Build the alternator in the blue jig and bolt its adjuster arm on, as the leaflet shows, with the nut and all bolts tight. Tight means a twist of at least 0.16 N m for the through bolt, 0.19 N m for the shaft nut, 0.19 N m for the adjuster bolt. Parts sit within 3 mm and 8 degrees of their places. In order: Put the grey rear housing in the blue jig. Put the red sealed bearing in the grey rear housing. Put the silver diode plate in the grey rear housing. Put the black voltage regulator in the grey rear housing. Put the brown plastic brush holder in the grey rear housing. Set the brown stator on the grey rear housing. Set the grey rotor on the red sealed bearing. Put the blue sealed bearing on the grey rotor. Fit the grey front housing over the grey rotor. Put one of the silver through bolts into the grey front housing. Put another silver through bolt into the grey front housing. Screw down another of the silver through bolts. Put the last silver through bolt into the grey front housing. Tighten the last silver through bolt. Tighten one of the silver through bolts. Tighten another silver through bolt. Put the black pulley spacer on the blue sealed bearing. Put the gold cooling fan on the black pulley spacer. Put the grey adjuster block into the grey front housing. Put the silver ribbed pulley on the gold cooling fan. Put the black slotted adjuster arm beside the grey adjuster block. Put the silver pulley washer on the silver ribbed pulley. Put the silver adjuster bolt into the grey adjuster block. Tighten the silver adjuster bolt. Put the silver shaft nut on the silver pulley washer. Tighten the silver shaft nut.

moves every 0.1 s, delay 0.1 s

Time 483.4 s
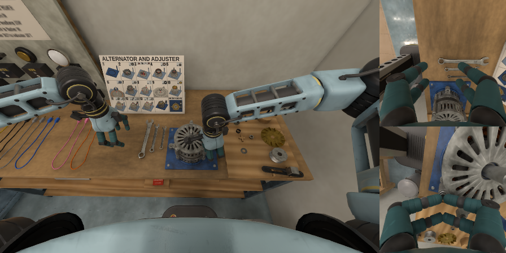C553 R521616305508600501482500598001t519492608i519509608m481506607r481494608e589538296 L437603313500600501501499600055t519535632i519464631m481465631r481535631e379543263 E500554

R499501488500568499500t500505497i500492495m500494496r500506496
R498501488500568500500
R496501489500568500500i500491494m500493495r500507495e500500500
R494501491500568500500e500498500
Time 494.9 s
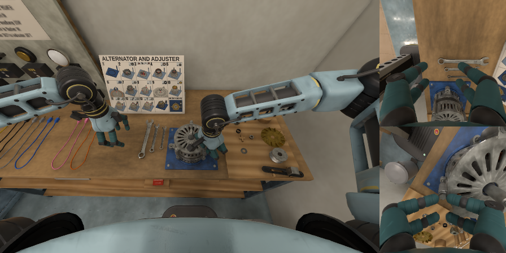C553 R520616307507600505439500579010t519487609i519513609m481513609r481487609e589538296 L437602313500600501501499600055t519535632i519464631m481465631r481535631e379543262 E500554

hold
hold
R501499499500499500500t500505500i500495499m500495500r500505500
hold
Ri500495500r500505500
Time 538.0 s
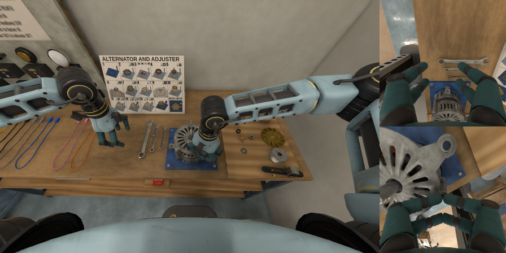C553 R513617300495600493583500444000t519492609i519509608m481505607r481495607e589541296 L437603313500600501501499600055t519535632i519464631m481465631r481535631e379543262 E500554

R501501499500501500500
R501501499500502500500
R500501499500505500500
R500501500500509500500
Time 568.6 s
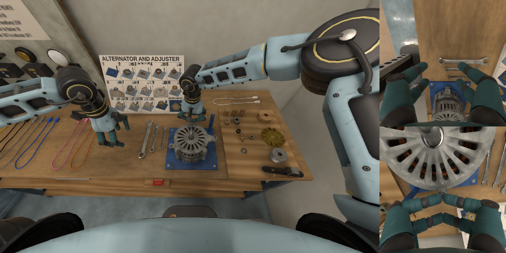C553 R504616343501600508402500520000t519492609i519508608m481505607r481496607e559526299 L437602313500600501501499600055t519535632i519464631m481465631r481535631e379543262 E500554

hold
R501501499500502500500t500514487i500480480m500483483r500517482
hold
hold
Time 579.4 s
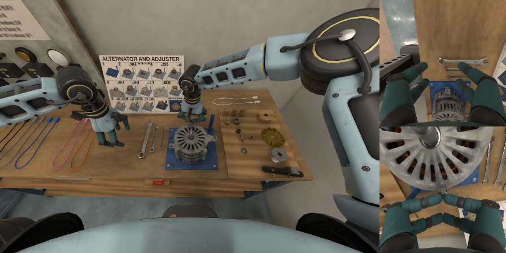C553 R504616343502600508403500523001t519491609i519509609m481505607r481495607e559525299 L437603313500600501501499600055t519535632i519464631m481465631r481535631e379543262 E500554

Rt500509493i500487490m500490492r500510492
hold
Rt500510492i500486488m500489491r500511491
Rt500505497i500492495m500494496r500506496
Rt500499500i500499500m500501500r500499500
Rt500498500i500502500m500502500r500498500
Rt500495500i500505500m500504500r500496500
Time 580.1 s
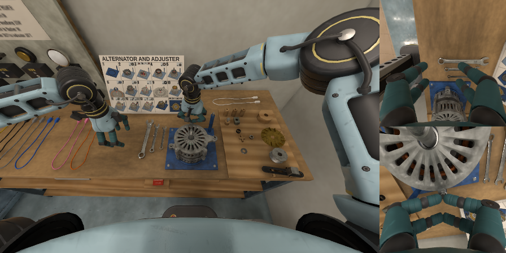C553 R504616342502600508403500524002t519491608i519509609m481506608r481494608e559525299 L437603313500600501501499600055t519535632i519464631m481465631r481535631e379543262 E500554

R501501499
Ri500503500
Rt500499500i500501500m500503500r500497500
Rm500503501r500497501
R500499499500492500500m500503501r500497501
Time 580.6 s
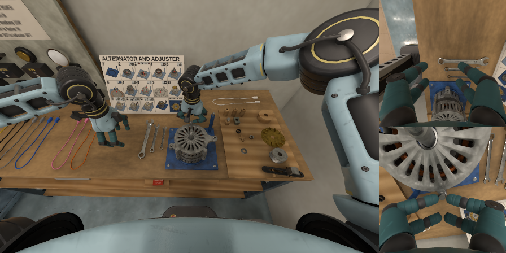C554 R504617342502600508403500524010t519486609i519513609m481510607r481490608e559526299 L437603313500600501501499600055t519535632i519464631m481465631r481535631e379543262 E500554

R498498500500478500500m500503501r500497501
R495498500500461500500m500502501r500498501
R492499499500444500500
R490499497500433501500
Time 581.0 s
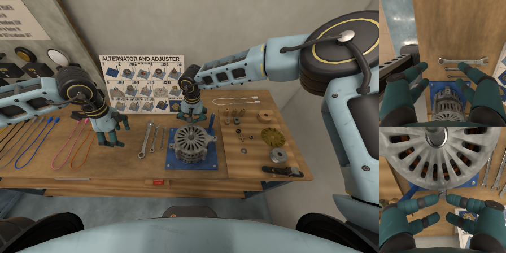C553 R504616343501600508400501504010t519486609i519513609m481513608r481487609e560527299 L437603313500600501501499600055t519535632i519464631m481465631r481535631e379543262 E500554

R490500495500428501500
R492500492500431501500
R495501491500439501500
R497500492501455500500
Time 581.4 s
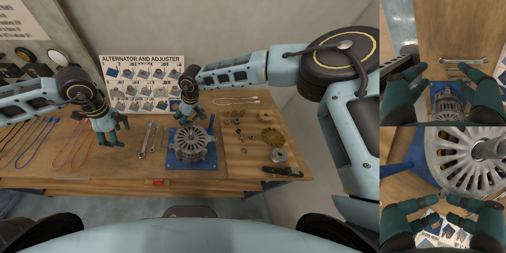C554 R500616341494600506426500433010t519486609i519513609m481513609r481487609e563531301 L437603313500600501501499600055t519535632i519464631m481465631r481535631e379543262 E500554

R499500495501474500500
hold
R501500498500496500500
hold
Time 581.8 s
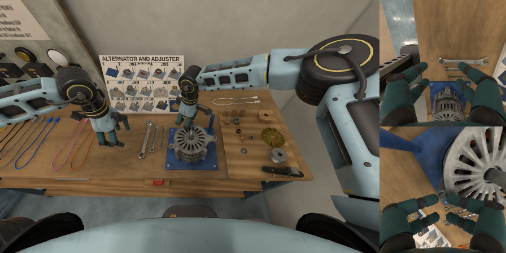C554 R499616340492600504457500410010t519486609i519513609m481513609r481487609e565533301 L437603313500600501501499600055t519535632i519464631m481465631r481535631e379543262 E500554

hold
hold
R501499500500502501500t500504500i500496500m500495500r500505500
R501499500500504501500
R501499500t500504500i500496500r500505500
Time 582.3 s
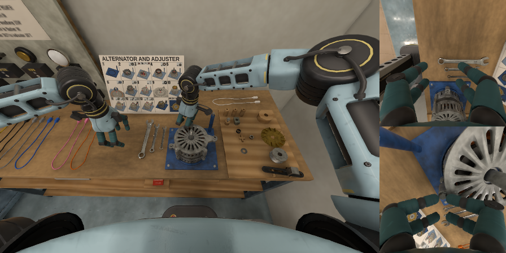C554 R499616340492600504457500410007t519488609i519512609m481512609r481488609e565534301 L437603313500600501501499600055t519535632i519464631m481465631r481535631e379543262 E500554

Rt500504500i500496500m500495500r500505500
Rt500504500i500501500m500495500r500505500
Rt500502499i500496498m500497498r500504498
Rt500502498i500495497m500496497r500504497
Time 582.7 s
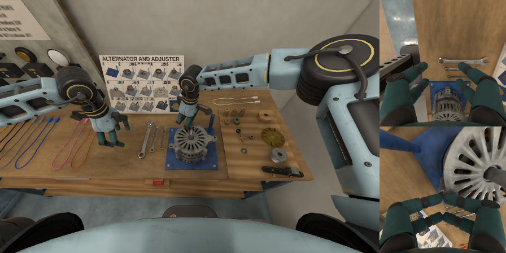C553 R499616340492600504455500411001t519492609i519509609m481507609r481493609e565534301 L437603313500600501501499600055t519535632i519464631m481465631r481535631e379543262 E500554

Rt500503498i500494497m500496496r500505496
Ri500494497m500495496
Rt500504498i500494497
Ri500493496m500494496r500506496
hold
Rt500505497i500492495m500493496r500507495
hold
Rt500506496i500491494m500492495r500508494
hold
Rt500507495i500489493m500491493r500509493
hold
Ri500488492m500490492r500510492
hold
Rt500508494i500487490m500490491r500511491
hold
Rt500509493i500486489m500489490r500512490
hold
Rt500510492i500485488m500488489r500513489
hold
Ri500484487m500487489r500513488
Rt500511491i500484486m500486488r500514487
hold
Ri500483485m500486487r500515486
hold
Rt500512490i500482484m500485486r500515485
R501501499500501500500
R501501500500503500500t500513489i500481482m500484484r500516484
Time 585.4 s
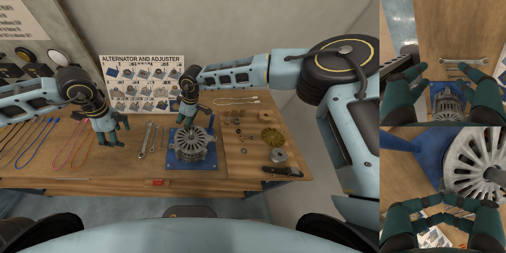C553 R499616340492600504455500411000t519492609i519508609m481505608r481495608e565534301 L437603313500600501501499600055t519535632i519464631m481465631r481535631e379543262 E500554

R501501500500505500500
R502501500500509500500t500513488i500480481m500483483r500517483
R502501501500512500500
R502501501500513500500t500514488i500480480r500518482
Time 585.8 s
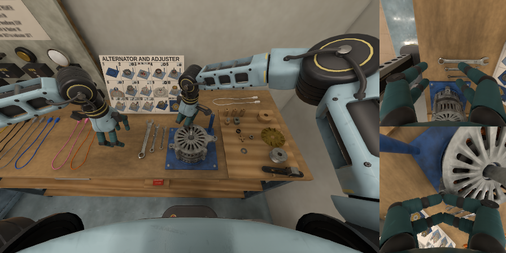C553 R499616340493600504450500414000t519492609i519508609m481505607r481495608e565533301 L437603313500600501501499600055t519535632i519464631m481465631r481535631e379543262 E500554

R502501501501512501500t500514487i500479479m500482482r500518481
R502501500501510501500
R502501500500507501500
R502501500500505500500
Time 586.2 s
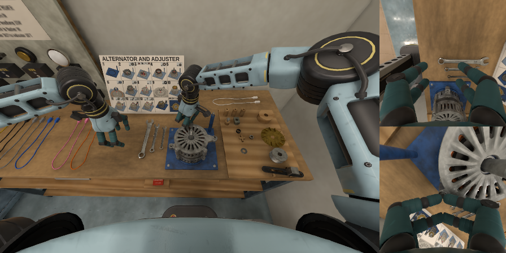C553 R499616341493600505440500420001t519491609i519508609m481505607r481495608e564533301 L437603313500600501501499600055t519535632i519464631m481465631r481535631e379543262 E500554

hold
hold
R501501499
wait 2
R502501500500504500500
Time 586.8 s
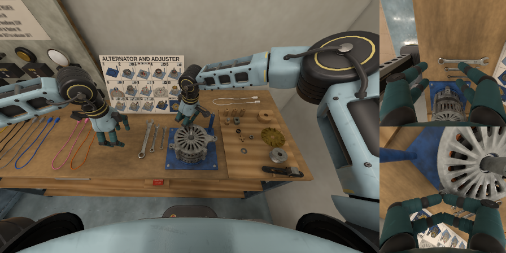C553 R499616341493600505438500422001t519491609i519508609m481505607r481495608e564532301 L437603313500600501501499600055t519535632i519464631m481465631r481535631e379543262 E500554

R502501500500508500500
hold
R502501500500505501500
hold
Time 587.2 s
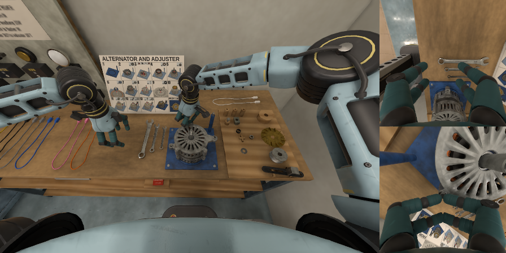C553 R500616341494600506434500425001t519491609i519508609m481505607r481495608e564532301 L437603313500600501501499600055t519535632i519464631m481465631r481535631e379543262 E500554

Rt500515486i500479478m500482481r500518480
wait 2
Rt500508494i500487490m500490491r500511491
Rt500499500i500499500m500500501r500500501
Rt500498500i500502500m500502500r500498500
Rt500495500i500505500m500504500r500496500
Rt500495500i500506500m500504499r500496499
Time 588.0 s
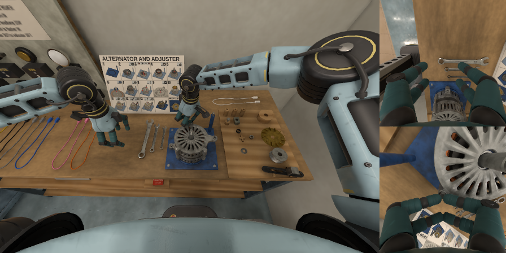C553 R500616341493600506433500426002t519490609i519509609m481507609r481493609e564532301 L437603313500600501501499600055t519535632i519464631m481465631r481535631e379543262 E500554

R501500499t500497500
hold
Ri500501500m500503500r500496500
R501495499i500499500
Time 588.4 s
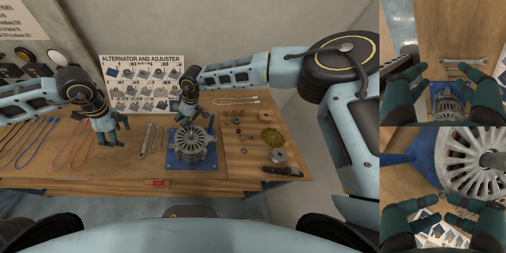C554 R500616341493600506432499426012t519486609i519514609m481510608r481490608e564532301 L437603313500600501501499600055t519535632i519464631m481465631r481535631e379543262 E500554

R501489499i500499500m500503501r500497501
R498481496500497500500
R493473490500492500500
R484468478500481500500e496483495
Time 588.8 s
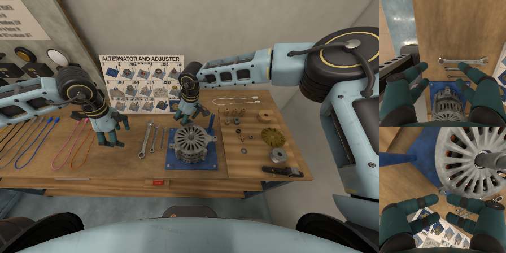C554 R499613341493600505433499425011t519486609i519513609m481513609r481487609e565531300 L437603313500600501501499600055t519535632i519464631m481465631r481535631e379543262 E500554

R475466464500468500500
R469472451500457500500
R469482442500450500500
R475495436500448500500
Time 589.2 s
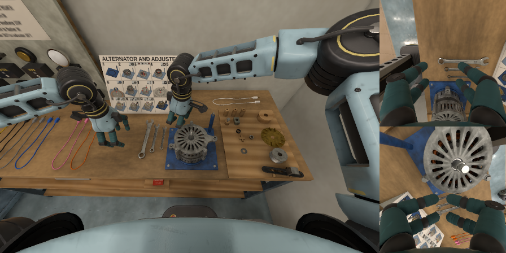C553 R491603329492600503464500407011t519486609i519513609m481513609r481487609e563525299 L437603313500600501501499600055t519535632i519464631m481465631r481535631e379543262 E500554

R482507433500447500500
R489518439500454500500
R494526452499464500500
R498529468499477500500
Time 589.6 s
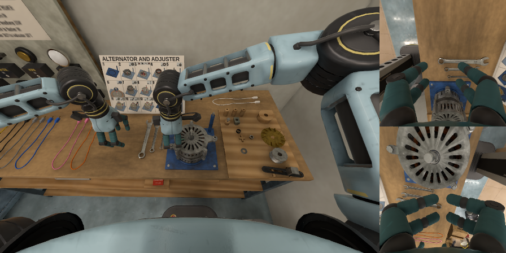C553 R484605309492600499520501402011t519486609i519513609m481513609r481487609e561525299 L437603313500600501501499600055t519535632i519464631m481465631r481535631e379543262 E500554

R500528482499488500500
R500521492
R501512497500498501500
hold
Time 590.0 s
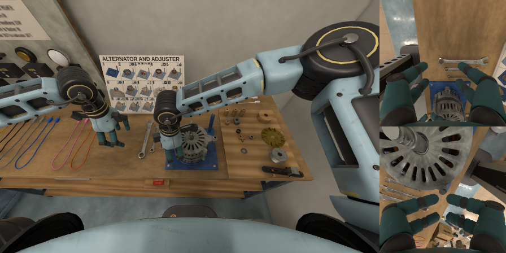C553 R484614303492600497534500406011t519486609i519513609m481513609r481487609e559529300 L437603313500600501501499600055t519535632i519464631m481465631r481535631e379543262 E500554

hold
hold
R501501499
R501502499
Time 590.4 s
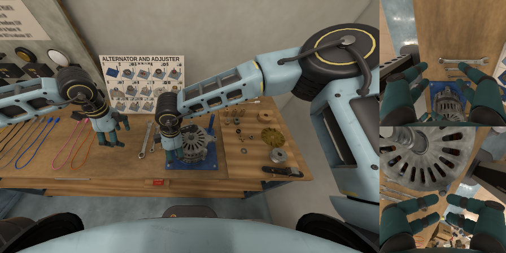C553 R484615303491600497535500406011t519486609i519513609m481513609r481487609e559530301 L437603313500600501501499600055t519535632i519464631m481465631r481535631e379543262 E500554

R501503499
R501504499
R501504499
R501504499
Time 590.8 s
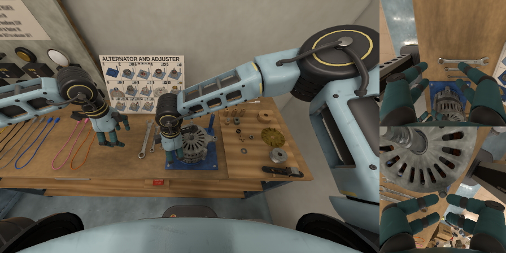C553 R484616303491600497535500406011t519486609i519513609m481513609r481487609e559530301 L437603313500600501501499600055t519535632i519464631m481465631r481535631e379543262 E500554

hold
hold
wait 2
Rt500505500i500495500m500495500r500505500
hold
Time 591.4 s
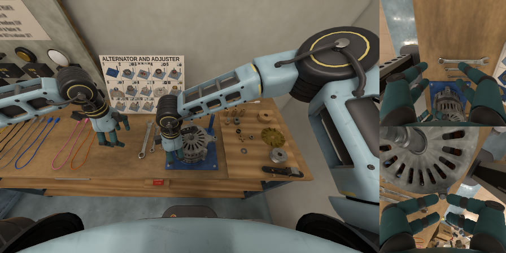C553 R484617303491600497535500406011t519486609i519513609m481513609r481487609e559531301 L437603313500600501501499600055t519535632i519464631m481465631r481535631e379543262 E500554

Rt500505500r500505500
Rt500505500i500495500m500495500r500505500
Rt500499500i500501500m500495500r500505500
R501500499499500500500t500502498i500496497m500497498r500504497
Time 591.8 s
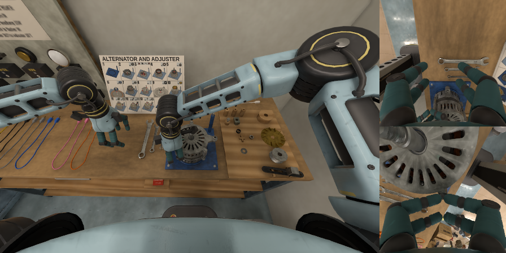C553 R484616303491600497535500406002t519491609i519509609m481508609r481492609e559531301 L437603313500600501501499600055t519535632i519464631m481465631r481535631e379543262 E500554

Rt500502498i500496497m500497497
Rt500504498i500494497m500496496r500505496
R501500499500500500500
Rt500505498i500493497m500495497r500505497
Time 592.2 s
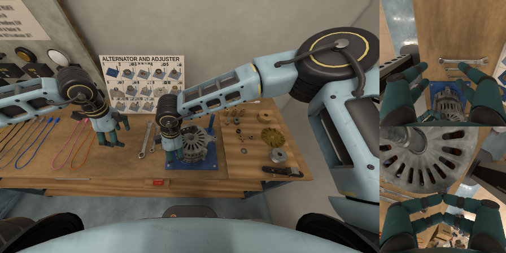C553 R484616303492600496535499406001t519492608i519508608m481506608r481494608e559531301 L437603313500600501501499600055t519535632i519464631m481465631r481535631e379543262 E500554

Rt500505497i500493495r500506496
Ri500492495m500494496
hold
Rt500506496i500491494m500493495r500507495
hold
Rt500507495i500490492m500492494r500508493
hold
Ri500489491m500491493r500509492
Rt500508494i500488491
Ri500487490m500490492r500510492
hold
Rt500509493i500486489m500489491r500511491
hold
Rt500510492i500485488m500488490r500512490
hold
Ri500484487m500488489r500513489
hold
Rt500511491i500484486m500487488r500514488
Ri500483485m500486488r500514487
hold
Rt500512490i500482484m500485487r500515486
hold
Rt500513489i500481483m500485486r500516485
hold
Rt500513488i500481481m500484484r500516483
hold
Rt500514488i500480480r500517483
R500501499500502500500t500514487i500480479m500483483r500517482
R500501499500504500500
R500501500500508500500t500515486i500479478m500482481r500518481
R500501500500510500500
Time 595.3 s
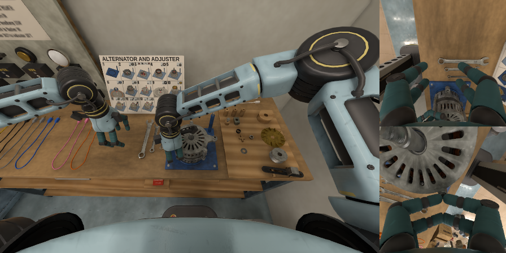C553 R484616303492600497533499406000t519492609i519508609m481505607r481496607e558531301 L437603313500600501501499600055t519535632i519464631m481465631r481535631e379543262 E500554

R500501500500510500500
R500501500500509500500
hold
hold
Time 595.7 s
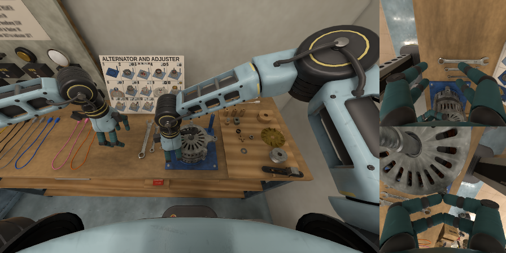C553 R484616304492600497524499403001t519492609i519508609m481505607r481496607e558530301 L437603313500600501501499600055t519535632i519464631m481465631r481535631e379543262 E500554

R501501499
hold
hold
R501501500500506501500
R501501500500510501500
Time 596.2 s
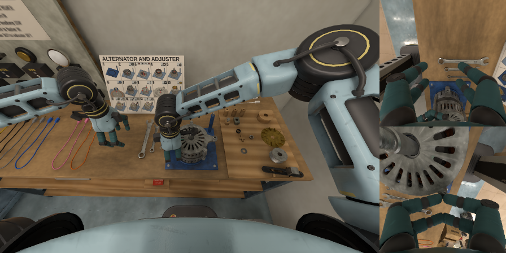C553 R484616304492600498522499402001t519492609i519508609m481505607r481496607e558530301 L437603313500600501501499600055t519535632i519464631m481465631r481535631e379543262 E500554

R501501500500510500500
R501501500
R501501499500503500500
hold
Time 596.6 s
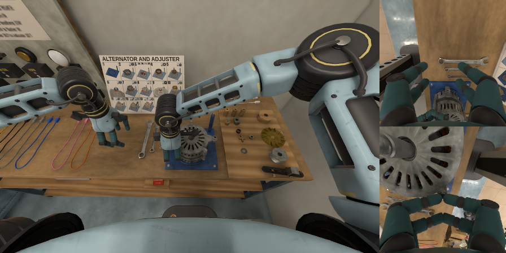C553 R484616304492600498514499401001t519491609i519509609m481505607r481496607e558530300 L437603313500600501501499600055t519535632i519464631m481465631r481535631e379543262 E500554

hold
Rt500509494i500487490m500490492r500510492
Rt500500499i500501500m500499500r500499500
Rt500498500i500502500m500502500r500498500
Rt500495500i500505500m500504500r500496500
Rt500493500i500507500m500507499r500493499
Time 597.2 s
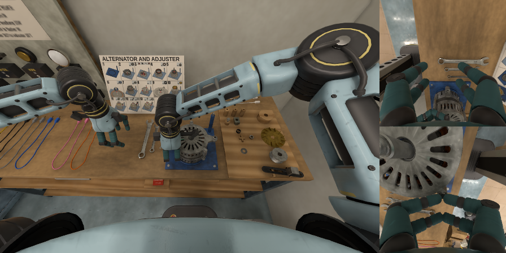C553 R484616304492600498513499401002t519491608i519509608m481507608r481493608e558530300 L437603313500600501501499600055t519535632i519464631m481465631r481535631e379543262 E500554

Rt500493500m500507500r500494500
Rt500498500i500503500m500505501r500495501
Rm500503501r500497501
Rm500502501
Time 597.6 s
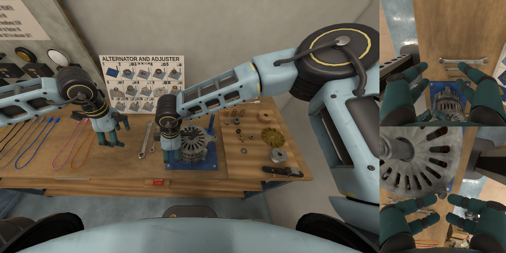C553 R484617304492600498513499401014t519485609i519515609m481513608r481487609e558530300 L437603313500600501501499600055t519535632i519464631m481465631r481535631e379543262 E500554

hold
R501498499i500499500
R501496499
R501493499
R501488499
R501480499
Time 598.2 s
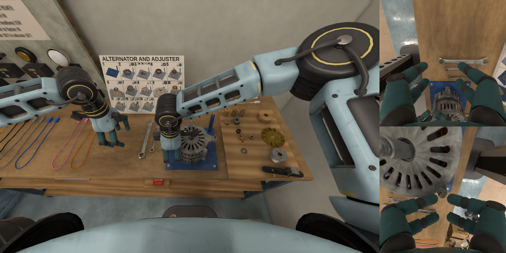C553 R484616304491600498513499401013t519485609i519514609m481515609r481486609e558529300 L437603313500600501501499600055t519535632i519464631m481465631r481535631e379543262 E500554

R501470499
R501466499
R501469499
R501478499
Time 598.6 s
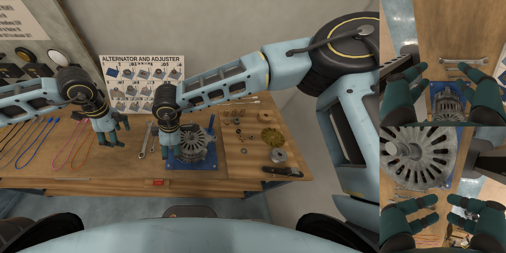C553 R484607304491600499513500401013t519485609i519514609m481515609r481486609e560526299 L437603313500600501501499600055t519535632i519464631m481465631r481535631e379543262 E500554

hold
R501495499
hold
hold
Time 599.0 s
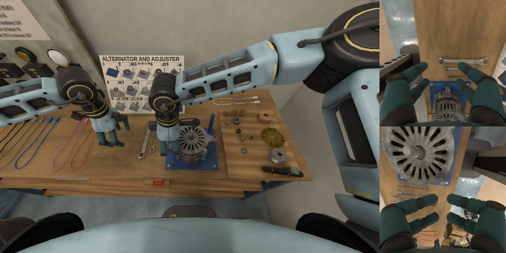C553 R484602304491600498513499401013t519485609i519514609m481515609r481486609e561524298 L437603313500600501501499600055t519535632i519464631m481465631r481535631e379543262 E500554

hold
Rt500498503i500502503m500502503r500498503
Rt500488514i500513514m500512514r500487514
Rt500471521i500531522m500531522r500469522
Rt500459519i500544520m500544520r500456520
Rt500461509i500540511m500540511r500460511
